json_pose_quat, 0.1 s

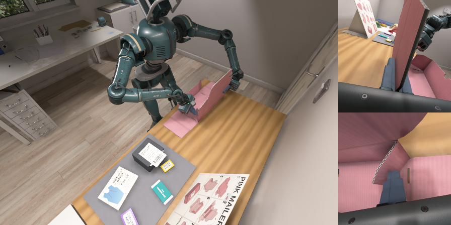R 488 -124 871, 42 40 -81, 28 -91 -30, 0. L 530 95 940, 10 -100 0, -99 -10 6, 2. Base. Camera 843 -676 1621, -47 45 -76, 70 72 -1
{"right": {"position": [0.488, -0.124, 0.871], "rotation": [0.186, -0.947, -0.099, -0.241], "gripper": 0.000}, "left": {"position": [0.530, 0.095, 0.940], "rotation": [0.493, 0.537, -0.457, 0.509], "gripper": 0.002}, "base": [0.000, 0.000, 0.000]}

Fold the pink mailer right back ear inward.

{"right": {"position": [0.498, -0.106, 0.869], "rotation": [0.112, -0.956, -0.081, -0.258]}, "left": {"position": [0.531, 0.095, 0.937], "rotation": [0.490, 0.541, -0.455, 0.509], "gripper": 0.000}}
